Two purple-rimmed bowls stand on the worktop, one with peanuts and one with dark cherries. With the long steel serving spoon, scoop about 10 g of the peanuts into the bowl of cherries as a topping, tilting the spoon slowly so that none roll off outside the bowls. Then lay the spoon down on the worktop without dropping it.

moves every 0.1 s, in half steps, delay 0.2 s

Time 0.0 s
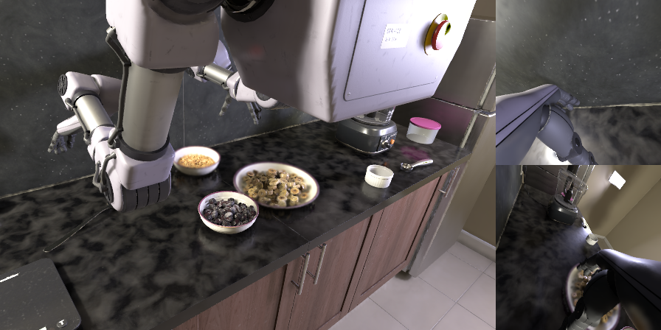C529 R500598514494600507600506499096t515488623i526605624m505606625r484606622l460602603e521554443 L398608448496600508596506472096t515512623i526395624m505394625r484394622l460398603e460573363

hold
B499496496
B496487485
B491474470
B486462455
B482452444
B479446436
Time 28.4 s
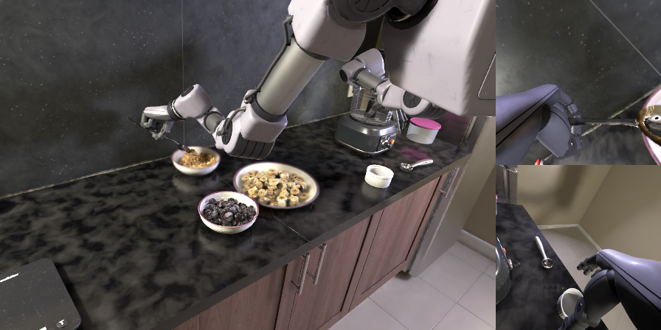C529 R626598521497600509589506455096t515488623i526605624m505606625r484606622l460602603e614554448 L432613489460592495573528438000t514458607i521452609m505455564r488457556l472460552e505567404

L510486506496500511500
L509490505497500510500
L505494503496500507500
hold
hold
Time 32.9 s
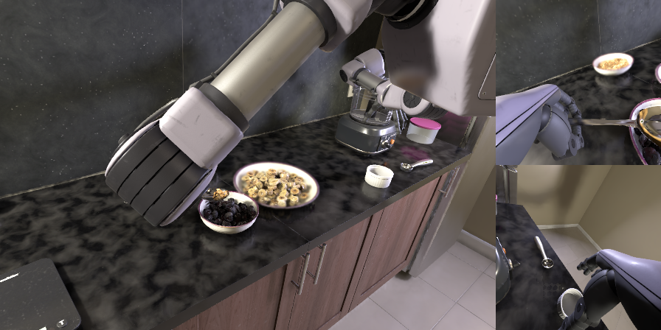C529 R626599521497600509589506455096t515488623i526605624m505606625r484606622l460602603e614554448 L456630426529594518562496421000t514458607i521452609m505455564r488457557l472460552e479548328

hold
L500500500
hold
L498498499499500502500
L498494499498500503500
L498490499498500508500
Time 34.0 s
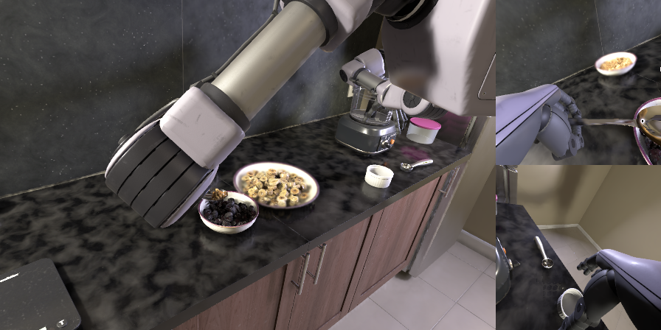C529 R626599521497600509589506455096t515488623i526605624m505606625r484606622l460602603e614554448 L454627426518597516563501422000t514458607i521452609m505455564r488457557l472460552e480547326

L505466503495500532500
L507464504495500532500
L510468503494498531500
L511468504494498531500
L516468505495500529500
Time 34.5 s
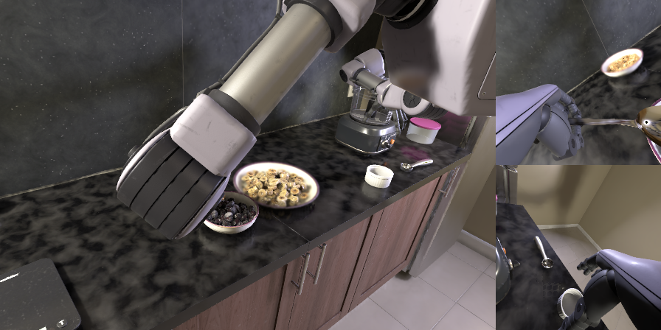C529 R626598521497600509589506455096t515488623i526605624m505606625r484606622l460602603e614554448 L454618426491599512561515422000t514458607i521452609m505455564r488457557l472460552e484549324

L515472502496500528500
L517472503496500528500
L520474505495500525500
L520474505495500525500
L522474506494500527500
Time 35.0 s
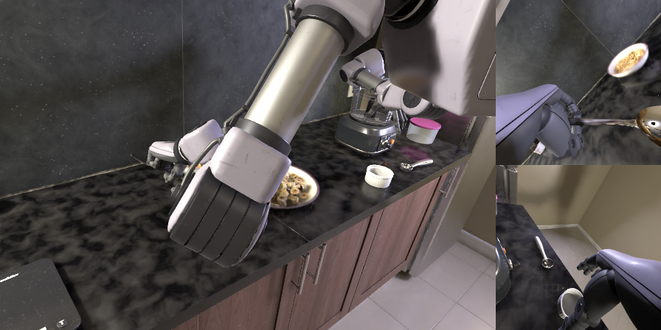C529 R626599521497600509589506455096t515488623i526605624m505606625r484606622l460602603e614554448 L457610426464593507556527422000t514458607i521452609m505455564r488457557l472460552e497558324

L525476505494500527500
L525480505496500523500
L519482504498500520500
L517484503497500517500
L514486504496500514500
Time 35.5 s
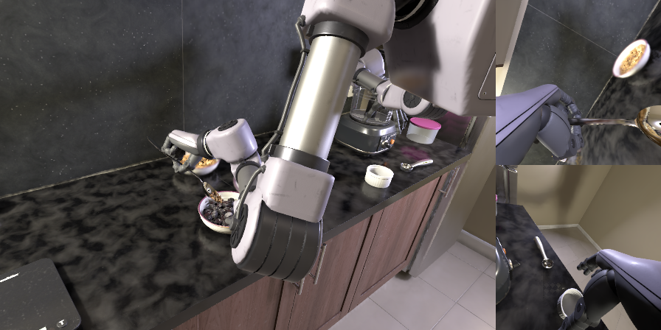C529 R626598521497600509589506455096t515488623i526605624m505606625r484606622l460602603e614554448 L462603427444583502549535420000t514458607i521452609m505455564r488457557l472460552e514567327

L514488504497500512500
L512490503498502511500
L512492503498502511500
L511492502498500511500
L510492503499500509500
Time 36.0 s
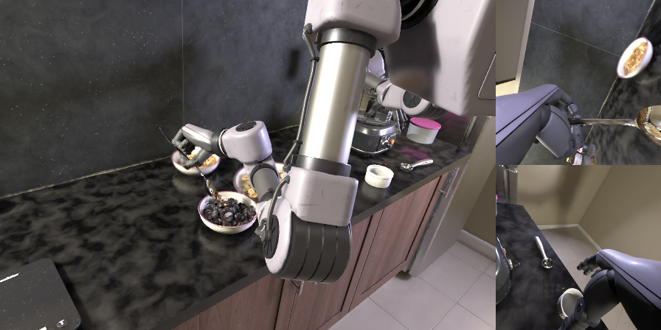C529 R626598521497600509589506455096t515488623i526605624m505606625r484606622l460602603e614554448 L465599428433574501543540419000t514458607i521452609m505455564r488457557l472460552e524570329

L510492503498500508500
L508492502498500508500
L508496502499500506500
L506496501500500504500
L504496500501500503500
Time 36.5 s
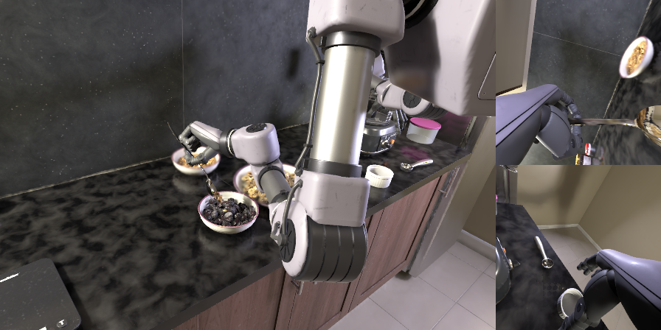C529 R626598521497600509589506455096t515488623i526605624m505606625r484606622l460602603e614554448 L468597429427568499540542418000t514458607i521452609m505455564r488457557l472460552e529571330

hold
L500500500499500502500
L500500500
hold
hold
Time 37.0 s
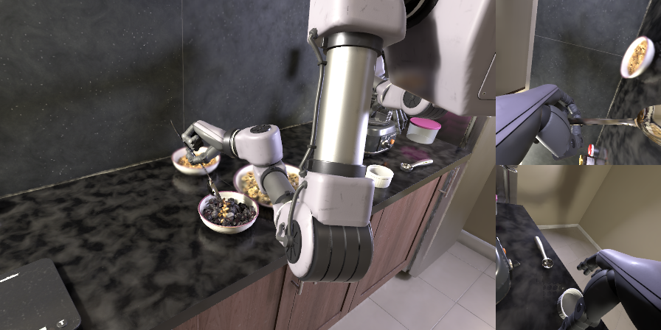C529 R626599521497600509589506455096t515488623i526605624m505606625r484606622l460602603e614554448 L469596429425566499539543418000t514458607i521452609m505455564r488457557l472460552e530571330

L498500499501500498500
L496500500500500496500
L489504498502500489500
L480508498503500483500
L472512493504500477500
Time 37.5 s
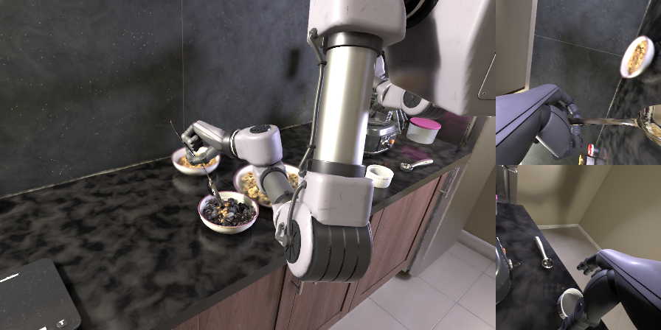C529 R626599521497600509589506455096t515488623i526605624m505606625r484606622l460602603e614554448 L468596429426567499539542418000t514458607i521452609m505455564r488457557l472460552e530571330

L467516493506500473500
L469518494507500472500
L471518495505500471500
L478516494504500477500
L484512495503498483500
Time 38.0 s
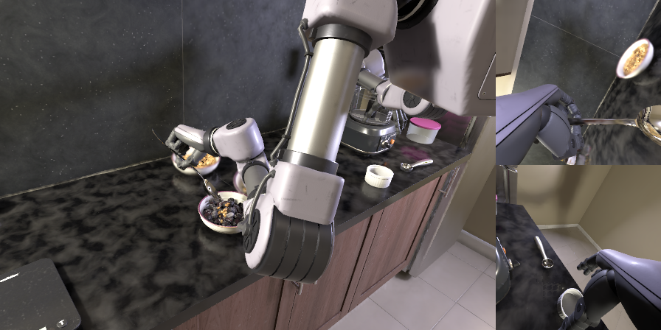C529 R626599521497600509589506455096t515488623i526605624m505606625r484606622l460602603e614554448 L462601428441581503547537420000t514458607i521452609m505455564r488457557l472460552e515567327

L494506499
L497502501500500496500
hold
L500500500500500500500
hold
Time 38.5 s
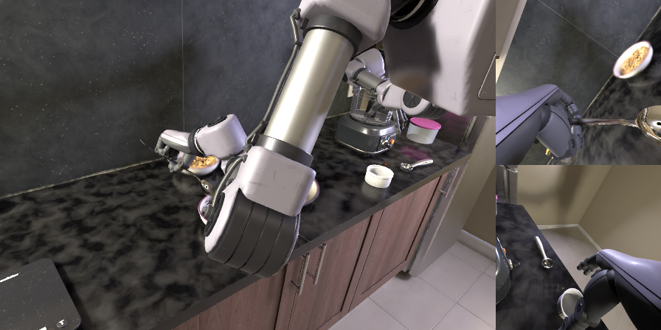C529 R626598521497600509589506455096t515488623i526605624m505606625r484606622l460602603e614554448 L459604427452588504552532421000t514458607i521452609m505455564r488457557l472460552e505563325

hold
hold
hold
hold
hold
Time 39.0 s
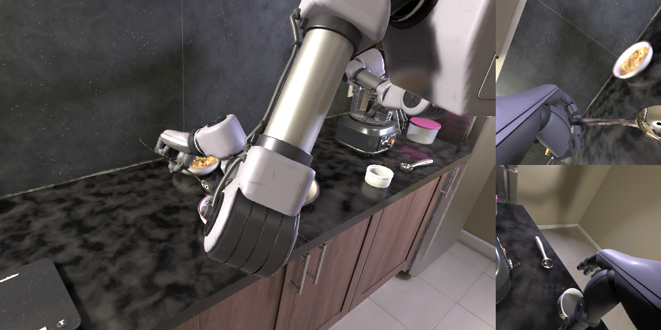C529 R626599521497600509589506455096t515488623i526605624m505606625r484606622l460602603e614554448 L459604427452588504552532421000t514458607i521452609m505455564r488457557l472460552e505563325

hold
hold
hold
hold
hold
